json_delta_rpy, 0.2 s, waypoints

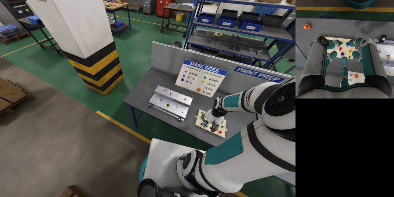R 383 -160 187, 1 -18 -98, 93 37 -6, 45, tips 0 -31 147, 29 -10 146, 18 25 146, -18 25 146, -29 -10 147. Base. Camera 12 204 866, 57 14 -81, 24 -97 0

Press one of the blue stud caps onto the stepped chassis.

{"arm": {"position": {"x": 10.6, "y": 3.7, "z": -1.1}, "rotation": {"roll": 4.4, "pitch": -6.1, "yaw": -15.8}, "index": {"index_x": -0.4, "index_y": 0.2, "index_z": -0.1}, "middle": {"middle_x": -0.2, "middle_y": 0.5, "middle_z": -0.3}, "ring": {"ring_x": -0.7, "ring_y": 0.5, "ring_z": -0.3}, "little": {"little_x": -0.4, "little_y": -0.1, "little_z": -0.7}}, "base": {"forward": 0.3, "left": 0.6, "turn_left": 0.0}}
